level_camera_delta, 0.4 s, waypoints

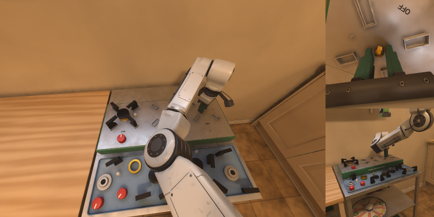R 210 461 336, 1 100 0, -70 1 -71, 26. Base. Head 10 54. Camera 1328, 0 81 59, 100 0 0

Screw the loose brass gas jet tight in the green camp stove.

R504500497500393501500
